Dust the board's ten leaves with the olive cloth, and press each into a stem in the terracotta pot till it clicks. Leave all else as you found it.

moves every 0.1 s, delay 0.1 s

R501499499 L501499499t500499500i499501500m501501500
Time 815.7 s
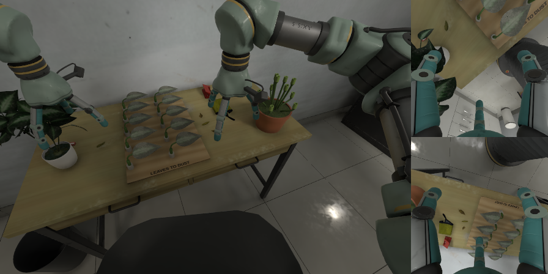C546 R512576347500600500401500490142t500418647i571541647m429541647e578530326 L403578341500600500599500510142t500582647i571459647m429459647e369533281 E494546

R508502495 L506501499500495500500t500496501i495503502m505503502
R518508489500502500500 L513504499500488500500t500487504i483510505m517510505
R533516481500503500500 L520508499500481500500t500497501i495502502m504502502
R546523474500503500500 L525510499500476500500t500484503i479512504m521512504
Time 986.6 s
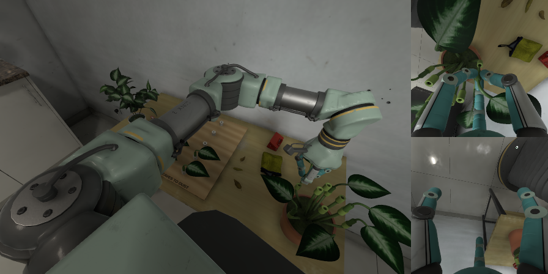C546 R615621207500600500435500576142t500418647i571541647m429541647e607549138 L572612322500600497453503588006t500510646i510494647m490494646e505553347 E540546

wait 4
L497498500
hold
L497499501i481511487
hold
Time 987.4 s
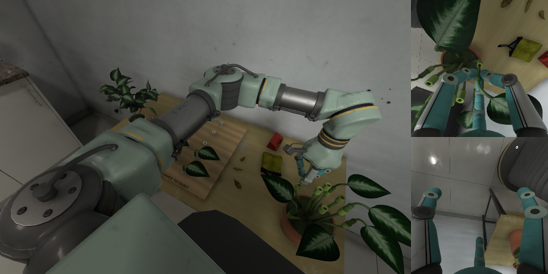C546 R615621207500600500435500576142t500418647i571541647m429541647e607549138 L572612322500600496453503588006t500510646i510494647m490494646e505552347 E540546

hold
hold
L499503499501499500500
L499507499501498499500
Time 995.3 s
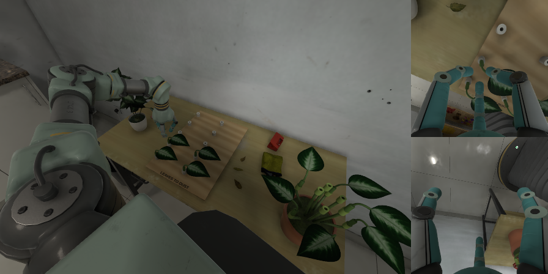C546 R616621207500600500435500576142t500418647i571541647m429541647e608549138 L448644401494600503587504549028t500522646i519489646m481489646e412554349 E540546

L500528500
L499529500501499500500t500497500i497502500m503502500
L500526499t500496500i496502500m504502500
L500521498t500496500i496502500
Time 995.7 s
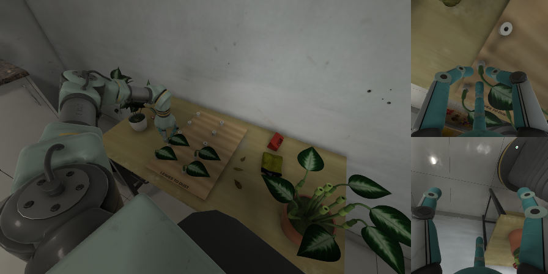C546 R616621207500600500435500576142t500418647i571541647m429541647e608549138 L448655400494600503586504550023t500520646i517490646m483490646e416559350 E540546

L501512499t500496500i496502500m504502500
L501505499t500496500i496502500m504502500
Lt500496500i496502500m504502500
Lt500496500i496502500m504502500
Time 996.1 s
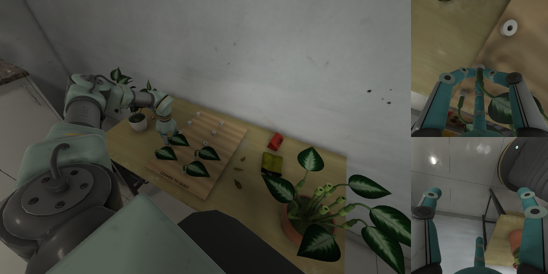C546 R616621207500600500435500576142t500418647i571541647m429541647e608549138 L448658400494600503586503550015t500515646i513492647m487492646e417560351 E540546

Lt500496500i496503500m504502500
Lt500496500i496503500m504503500
Lt500498499i497502498m503502498
Lt500493496i490506494m510506494
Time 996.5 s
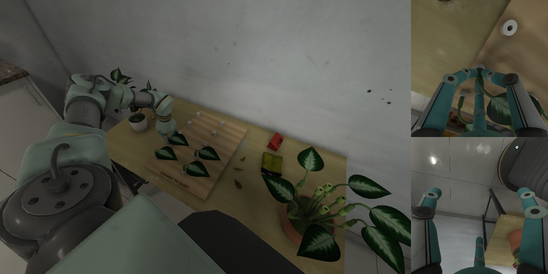C546 R616621207500600500435500576142t500418647i571541647m429541647e608549138 L448658401494600503586503550009t500513647i511494647m489493647e417560351 E540546

Lt500487492i483509488m517510488
Lt500485492i482510488m518511488
Lt500491495i488507492m512508492
Li488507493
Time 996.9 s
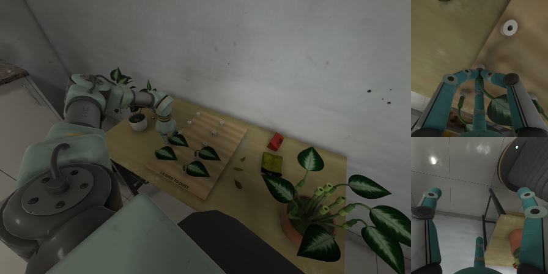C546 R616621207500600500435500576142t500418647i571541647m429541647e608549138 L448658400494600503586503550006t500511646i509495646m490494646e417560350 E540546

hold
L500498499i488506493m512507493
L501498499
hold
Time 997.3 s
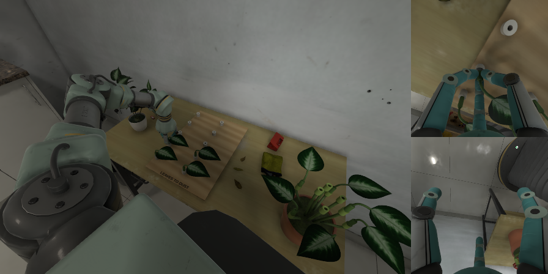C546 R616621207500600500435500576142t500418647i571541647m429541647e608549138 L448658400494600503586503550006t500512646i509495646m490494646e417560351 E540546

hold
L501488498
L502477497500501499500
L508467493500504499500
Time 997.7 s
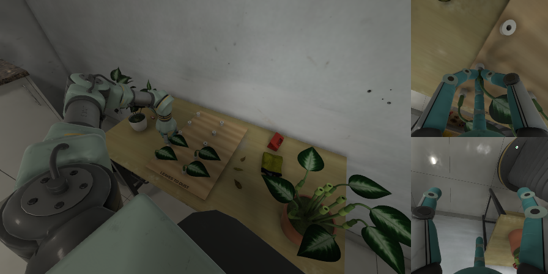C546 R616621207500600500435500576142t500418647i571541647m429541647e608549138 L449655400494600503586503550006t500512646i509495646m490494646e416559350 E540546

L516465486499509500500
L529463475498519500500
L541462465498528500500
L549461458498531500500e504482504
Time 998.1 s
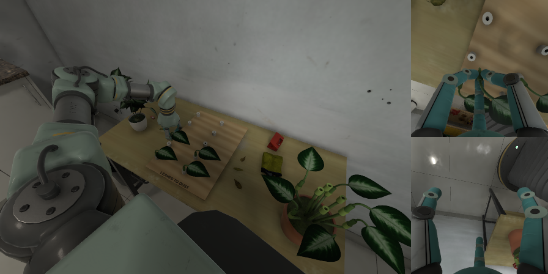C546 R616621207500600500435500576142t500418647i571541647m429541647e608549138 L456644394495600503593503536006t500512645i509495646m491494646e413555349 E540546

L552462456498529500500t500490495i487508492m513509492
L553464455498526500500t500488494i485509490m515510490
L553466454498523500500t500487493i483509489m516511489
L554467454498522499500
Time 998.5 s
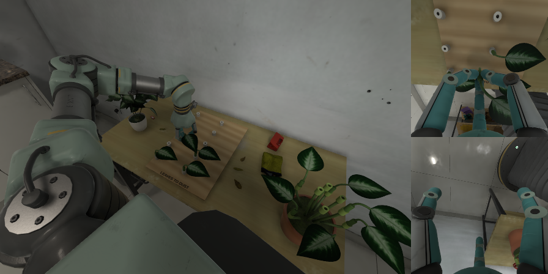C546 R616621207500600500435500576142t500418647i571541647m429541647e608549138 L478629377496600503600504497005t500511645i509495645m491494646e417548351 E540546

L554467455498521499500
L554468455498521499500i484509490
L554468454498520500500t500489494i487508492m513509491e546479514
L554469453498520499500t500491496i490506494m510507494
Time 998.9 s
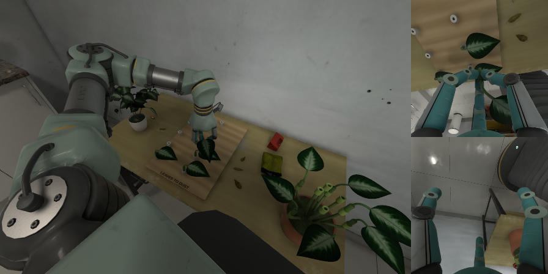C546 R616621207500600500435500576142t500418647i571541647m429541647e608549138 L495619362497600502596503474005t500511645i508495645m491495646e426544355 E540546

L554470453499520499500
L554472453499520499500
L555472453499520499500
L555473454498520499500
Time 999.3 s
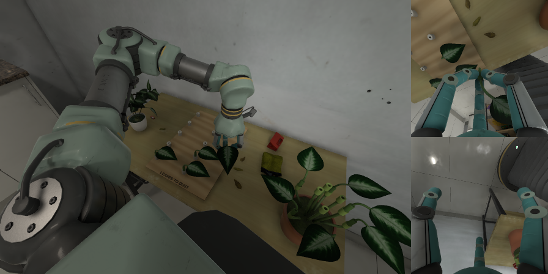C546 R616621207500600500435500576142t500418647i571541647m429541647e608549138 L515608346498600501587502450006t500512646i509495646m491495646e446536359 E540546

L555473453498520499500
L555475453499521499500
L556476452499522499500
L556478452499523499500
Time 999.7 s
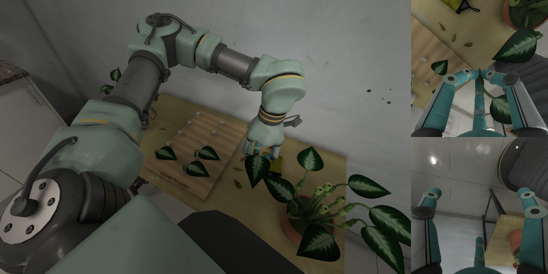C546 R616621207500600500435500576142t500418647i571541647m429541647e607549138 L536599329499600500571501429006t500512646i509495646m490495646e470530358 E540546

L556480453499524499500
L554483454499525498500
L551487456499526498500
L545493460499526498500
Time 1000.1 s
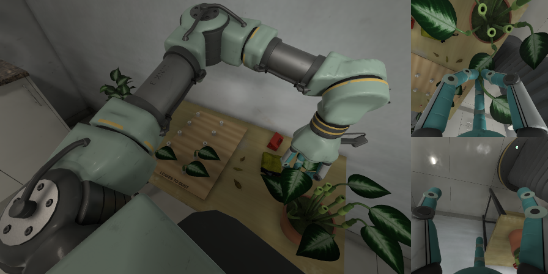C546 R615621207500600500435500576142t500418647i571541647m429541647e607549138 L557592312500600499546500411006t500512646i509495646m490495646e494524349 E540546

L538498466499525498500
L530505474499520498500
L523510480500514498500
L514513488500507499500
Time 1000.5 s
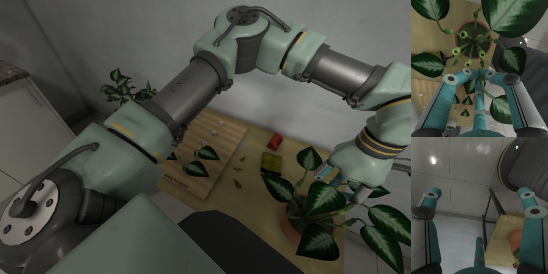C546 R615621207500600500435500576142t500418647i571541647m429541647e607549138 L571593300501600498518498402006t500512646i509495646m490495646e510523339 E540546

L507512493
L502508497
L499505498
Lt500490495i490506494m511508493
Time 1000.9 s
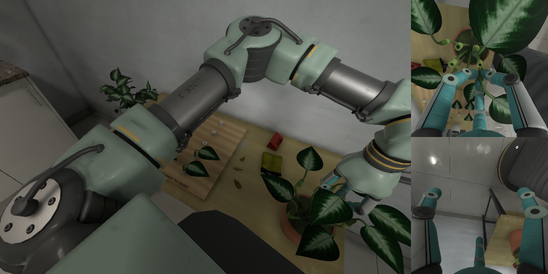C546 R615621207500600500435500576142t500418647i571541647m429541647e607549138 L575597297501600498514498401006t500512646i509495646m490494646e515526336 E540546

L498500500
hold
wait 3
L497499500
hold
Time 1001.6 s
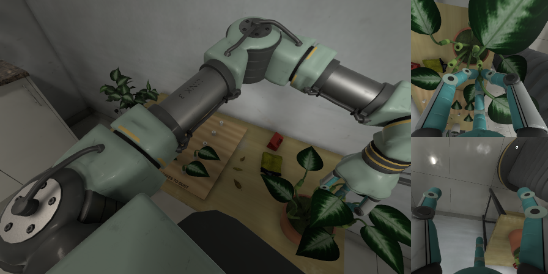C546 R615621207500600500435500576142t500418647i571541647m429541647e607549138 L575597297501600498514498401007t500512646i509495646m490494646e515527336 E540546

hold
hold
L499503500499501501500
L499508500499501502500
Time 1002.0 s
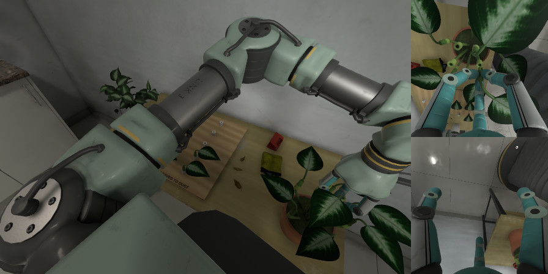C546 R615621207500600500435500576142t500418647i571541647m429541647e607549138 L574598297501600498514498401007t500512646i509495646m490494646e515527337 E540546

L499510500499501502500
L498509500
L498508501t500489494m511509493
L498508500
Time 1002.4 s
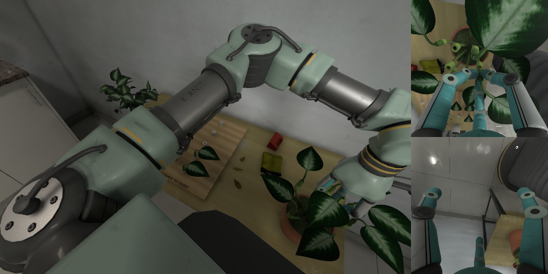C546 R615621207500600500435500576142t500418647i571541647m429541647e607549138 L574601297499600497513497401007t500512646i509495646m490494646e516529336 E540546

L498505500
hold
hold
hold
L499503500
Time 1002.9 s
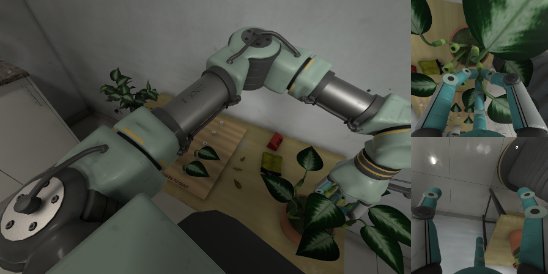C546 R615621207500600500435500576142t500418647i571541647m429541647e607549138 L574603297499600497513497401007t500512646i509495646m490494646e516531337 E540546

L499507500
L499509500
L498508500
L498508500
